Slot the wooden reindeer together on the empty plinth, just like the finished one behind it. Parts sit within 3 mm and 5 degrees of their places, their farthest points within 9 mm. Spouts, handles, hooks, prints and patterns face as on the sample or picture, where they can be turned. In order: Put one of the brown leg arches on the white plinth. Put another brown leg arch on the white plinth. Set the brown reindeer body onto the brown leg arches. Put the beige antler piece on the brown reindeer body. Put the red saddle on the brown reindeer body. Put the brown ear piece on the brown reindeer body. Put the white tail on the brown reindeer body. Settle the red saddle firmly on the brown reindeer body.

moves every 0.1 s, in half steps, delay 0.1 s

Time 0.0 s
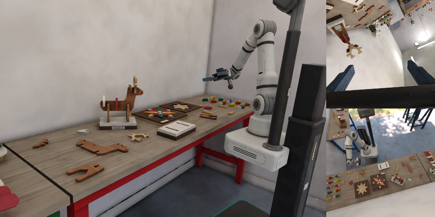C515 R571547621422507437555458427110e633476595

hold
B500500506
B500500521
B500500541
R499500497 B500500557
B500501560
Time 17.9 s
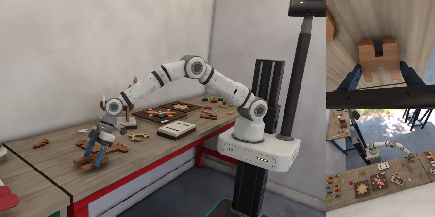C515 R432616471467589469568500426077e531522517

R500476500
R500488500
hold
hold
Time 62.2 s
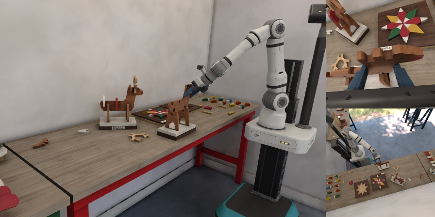C515 R536573593437573527558521578051e645474595

hold
hold
hold
R501498498
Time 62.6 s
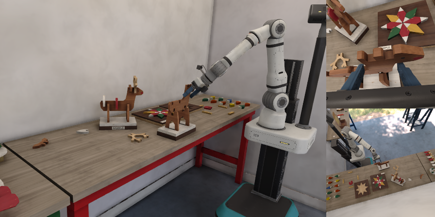C515 R536574593437573527558521579067e645474595

R508490496
R515482492500500500495
R517476485501500496500
R512476475501500492474
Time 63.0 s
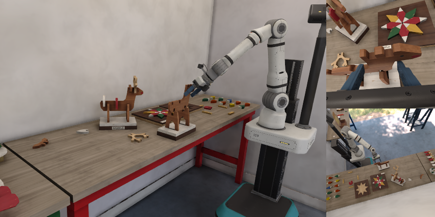C515 R538571592438574527558520579067e648474596

R491486463503500484500
R472502456503498478464
R459514449502498473500
R456516448503498471500
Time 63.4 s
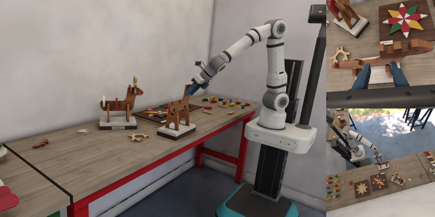C515 R534570583448581528559511580032e641476592

R458512455503498476500
R458512468502498480500
R461510490502500488500
R466510508500500494500
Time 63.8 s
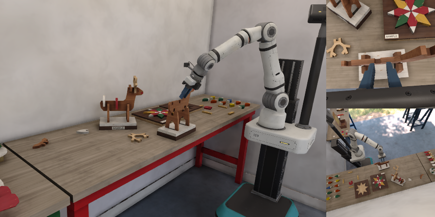C515 R526572577460587529560500580023e628480587

R474510515
R483512514
R490512505
R494516498
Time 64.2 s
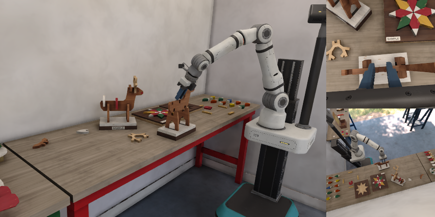C515 R522575579461588529560500580023e624482587

R495518496
R495524494
R495532494
R495536494
